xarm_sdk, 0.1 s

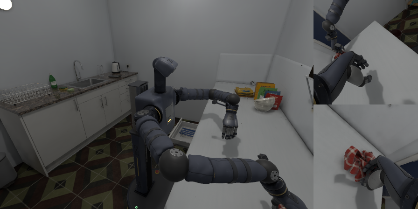R 683 -278 935, 2 0 -100, 100 4 2, 22, tips 15 28 124, 21 65 125, 4 65 125, -12 66 121, -27 68 109. L 455 55 1001, 0 0 -100, -5 100 0, 29, tips 15 -25 124, 21 -68 125, 4 -68 125, -13 -69 122, -28 -70 109. Base. Camera 411 -760 1525, -41 81 -41, 89 45 -1
right.set_servo_cartesian([683.3, -277.8, 934.7, 178.7, 0.1, 92.5])
right.set_gripper_position(196)
right.move_thumb(14.6, 28.2, 124.1)
right.move_index(20.9, 65.3, 125.1)
right.move_middle(4.0, 65.3, 125.0)
right.move_ring(-12.1, 66.3, 121.3)
right.move_little(-27.3, 68.2, 109.4)
left.set_servo_cartesian([454.5, 55.2, 1001.1, -180.0, -0.3, -177.2])
left.set_gripper_position(254)
left.move_thumb(15.1, -24.7, 124.0)
left.move_index(21.0, -68.4, 125.3)
left.move_middle(3.7, -68.4, 125.1)
left.move_ring(-12.6, -68.8, 121.6)
left.move_little(-27.8, -70.4, 108.7)
base.move(0.0, 0.0, 0.0)

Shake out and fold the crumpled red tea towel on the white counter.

right.set_servo_cartesian([683.5, -277.8, 930.5, 178.7, 0.1, 92.5])
right.set_gripper_position(199)
right.move_thumb(14.8, 27.8, 124.2)
right.move_index(20.9, 65.5, 124.9)
right.move_middle(4.1, 65.5, 125.0)
right.move_ring(-12.1, 66.2, 121.4)
right.move_little(-27.3, 68.1, 109.4)
left.set_servo_cartesian([454.7, 55.2, 1001.0, -180.0, -0.3, -177.2])
left.set_gripper_position(256)
left.move_thumb(15.0, -24.8, 124.0)
left.move_index(21.0, -68.3, 125.3)
left.move_middle(3.7, -68.3, 125.0)
left.move_ring(-12.7, -68.2, 121.5)
left.move_little(-27.7, -70.4, 108.7)
